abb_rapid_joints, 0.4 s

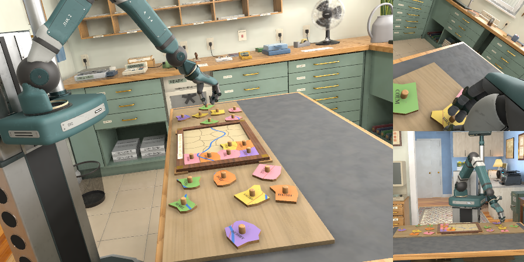R joints -48 35 112 -5 18, 428 441 65, -11 16 -98, 84 55 0, 15, tips 15 32 125, 24 61 125, 7 61 125. Torso joints 660. Camera 814 -698 377, -35 87 -34, 94 33 -12
MoveAbsJ [-47.7,34.6,111.9,-4.8,18.2], vmax, fine, tool0;
g_MoveTo 14.5;
Set_thumb [15.1,31.8,124.7];
Set_index [23.6,61.2,125.4];
Set_middle [6.7,61.5,125.4];
Set_torso [660.0];

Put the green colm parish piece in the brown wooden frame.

MoveAbsJ [-55.0,39.9,103.7,-2.8,22.3], vmax, fine, tool0;
g_MoveTo 14.6;
Set_thumb [15.2,31.6,124.8];
Set_index [23.6,60.6,125.4];
Set_middle [6.7,61.4,125.4];
